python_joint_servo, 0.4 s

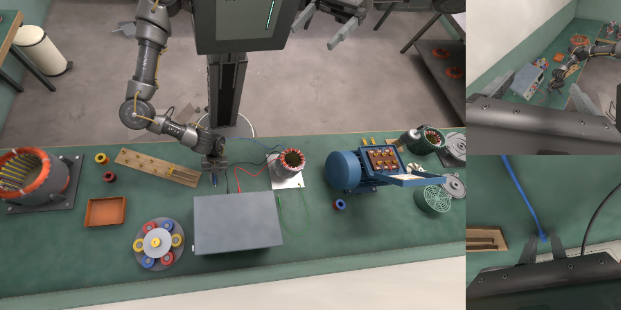R joints 53 27 -90 94 -52 -59 141, 524 -168 17, 48 -4 -88, 10 100 0, 26. L joints 116 46 -56 142 -64 7 -51, 390 85 625, 43 -75 -50, -90 -33 -29, 110. Torso joints 819. Base. Camera 807 -224 946, -38 16 -91, 19 98 9
right.servo_j([0.922, 0.471, -1.573, 1.636, -0.901, -1.026, 2.466])
right.gripper.move(0.026)
left.servo_j([2.026, 0.799, -0.974, 2.482, -1.114, 0.121, -0.892])
left.gripper.move(0.110)
torso.move(0.819)
base.move(0.000, 0.000, 0.000)

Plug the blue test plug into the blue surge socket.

right.servo_j([0.923, 0.471, -1.573, 1.634, -0.901, -1.026, 2.466])
right.gripper.move(0.000)
